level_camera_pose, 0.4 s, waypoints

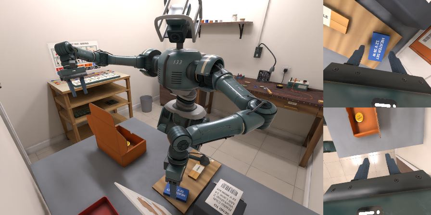R -407 280 743, 20 96 -17, -64 0 -77, 44. L 52 504 388, 0 100 -1, -38 -1 -92, 65. Base. Camera 551, 0 44 90, 100 0 0
R398570436520596483436500423044 L513626347500600499462499408065 B500500500

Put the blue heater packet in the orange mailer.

L513631347500600499462499408065
